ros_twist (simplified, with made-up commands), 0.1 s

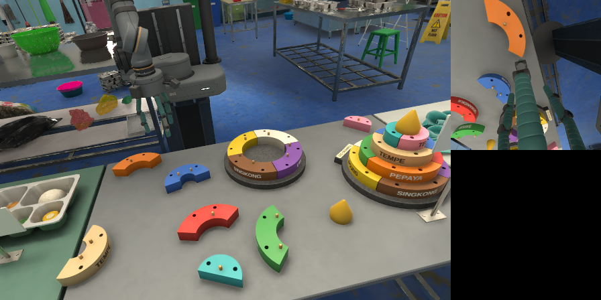R 314 -77 149, -1 2 -100, -92 -40 0, 88. Base. Camera 1134 49 582, -81 9 -57, 18 98 -10

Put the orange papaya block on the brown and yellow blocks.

twist: {linear: {x: -0.029, y: -0.207, z: -0.082}, angular: {x: 0.01, y: 0.02, z: -0.36}}
gripper: {position: 0.088}
cmd_vel: {linear: {x: 0.000, y: 0.000}, angular: {z: 0.00}}
